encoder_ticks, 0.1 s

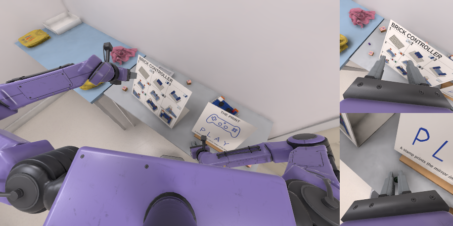R joints 57 47 50 130 -36 83 80, 280 -120 25, 55 18 -81, 31 -95 1, 14. L joints 118 82 61 135 39 69 37, 501 268 330, 66 -8 -75, -12 -99 0, 58. Torso joints 832. Base. Head 8 64. Camera 111 9 767, 43 6 -90, 14 -99 0
2702,2580,2619,3526,1635,2997,2954,14,3385,2983,2745,3586,2491,2836,2465,58,832,0,0,2048,2140,2777

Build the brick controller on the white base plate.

2709,2585,2619,3539,1638,3003,2946,1,3385,2983,2745,3586,2491,2836,2465,58,832,0,0,2048,2140,2777
